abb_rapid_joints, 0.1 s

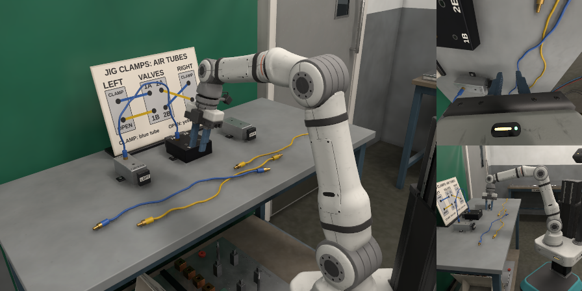R joints 54 13 91 16 74 72, 404 -371 110, 25 12 -96, -75 65 -11, 28. Torso joints 283. Base. Camera 348 659 598, -1 -90 -43, -100 2 -3
MoveAbsJ [54.0,12.5,91.2,16.2,74.0,72.0], vmax, fine, tool0;
g_MoveTo 28.5;
Set_torso [283.1];
Set_base [0.0,0.0,0.0];

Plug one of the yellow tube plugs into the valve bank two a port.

MoveAbsJ [65.4,14.3,92.3,27.4,80.0,62.7], vmax, fine, tool0;
Set_base [-0.1,0.0,0.0];
